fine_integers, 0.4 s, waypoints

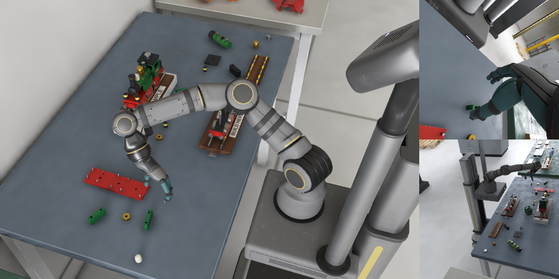R 443 145 93, 5 15 -99, -93 37 1, 69, tips 12 -2 105, 20 80 106, 6 79 106. Base. Camera 78 757 1061, 22 -64 -74, -95 -31 -1
44341,14530,9308,-16944,24927,1471,6858,1230,-160,10483,1974,7977,10567,597,7939,10580,0,0,0

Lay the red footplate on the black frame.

50866,12845,7740,-9804,28941,489,6833,1238,-149,10486,1969,7926,10559,593,7899,10577,3,19,0
